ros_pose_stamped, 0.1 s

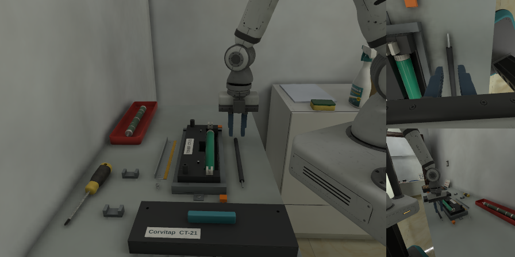R 330 250 49, -1 0 -100, -46 -89 0, 24. Base. Camera -323 661 422, 84 -35 -43, -39 -92 -2
pose: {position: {x: 0.3298, y: 0.2496, z: 0.0488}, orientation: {x: 0.972, y: -0.235, z: -0.005, w: 0.000}}
gripper: {position: 0.0240}
base: {forward: 0.0000, left: 0.0000, turn_left: 0.000}

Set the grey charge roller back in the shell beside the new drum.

pose: {position: {x: 0.3021, y: 0.2630, z: 0.0437}, orientation: {x: 0.972, y: -0.235, z: 0.000, w: 0.002}}
base: {forward: 0.0001, left: 0.0000, turn_left: 0.000}
